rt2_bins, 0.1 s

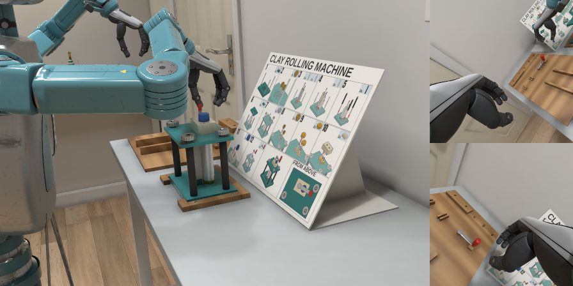R 566 -56 152, 0 0 -100, 100 5 0, 30, tips 15 24 124, 21 69 125, 4 70 125. L 447 301 264, 0 0 -100, -97 26 0, 27, tips 15 -26 124, 24 -68 125, 7 -68 125. Base. Camera 226 -1162 393, 29 91 -29, 94 -32 -8

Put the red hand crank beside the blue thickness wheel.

0 135 142 119 128 129 124 191 128 128 128 128 128 128 128 128 128 128 128 128 128 128 128 181 128 128 128 128 128 128 128 128 128 128 128 128
